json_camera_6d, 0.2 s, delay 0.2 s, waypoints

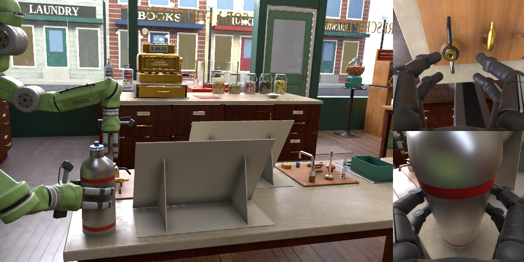R -282 174 979, 45 8 89, 88 13 -46, 86, tips 18 -52 147, 18 50 147, -18 49 147, -18 -52 147. L -337 88 1382, -2 98 19, 15 19 -97, 52, tips 19 34 147, 18 -34 147, -18 -34 146, -18 33 146. Base. Camera 493, 3 -98 -21
{"right": {"position": [-0.282, 0.174, 0.979], "rotation": [0.152, -0.988, 0.014, 0.880, 0.129, -0.457], "gripper": 0.086, "thumb": [0.018, -0.052, 0.147], "index": [0.018, 0.050, 0.147], "middle": [-0.018, 0.049, 0.147], "ring": [-0.018, -0.052, 0.147]}, "left": {"position": [-0.337, 0.088, 1.382], "rotation": [0.988, -0.004, 0.152, 0.150, 0.190, -0.970], "gripper": 0.052, "thumb": [0.019, 0.034, 0.147], "index": [0.018, -0.034, 0.147], "middle": [-0.018, -0.034, 0.146], "ring": [-0.018, 0.033, 0.146]}, "base": [0.000, 0.000, 0.000]}

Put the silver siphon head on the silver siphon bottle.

{"right": {"position": [-0.282, 0.174, 0.979], "rotation": [0.144, -0.990, 0.006, 0.883, 0.126, -0.453], "gripper": 0.071, "thumb": [0.018, -0.031, 0.146], "index": [0.019, 0.010, 0.141], "middle": [-0.018, 0.011, 0.141], "ring": [-0.017, -0.009, 0.141]}, "left": {"position": [-0.338, 0.106, 1.402], "rotation": [0.973, -0.015, 0.228, 0.226, 0.210, -0.951], "gripper": 0.051, "thumb": [0.019, 0.034, 0.147], "index": [0.018, -0.034, 0.147], "middle": [-0.018, -0.034, 0.146], "ring": [-0.018, 0.033, 0.146]}, "base": [0.000, -0.001, 0.000]}
